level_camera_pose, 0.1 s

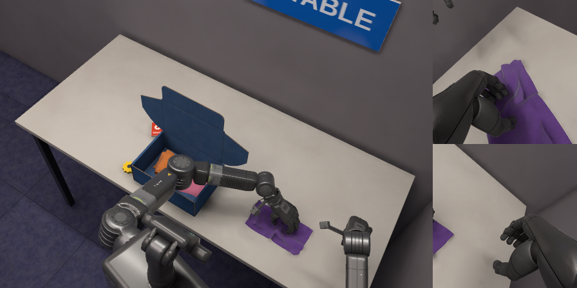R 494 1321 600, 3 100 6, 50 -7 86, 40, tips 14 19 124, 21 74 126, 4 74 125, -13 74 122, -27 77 110. L 309 1482 705, 1 100 -1, -85 2 53, 40, tips 15 -20 124, 21 -75 125, 4 -74 125, -13 -75 122, -27 -77 109. Base. Camera 2297, 3 81 59, 100 -4 0
R624830400503600506550493586040t500500500i500500500m500500500r500500500l500500500 L577871426501600499415502553040t500500500i500500500m500500500r500500500l500500500 B500500500

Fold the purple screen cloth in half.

Ri500499500l500499500 L577871427501600499415502553042t500500501i500501500r500504500l500504500
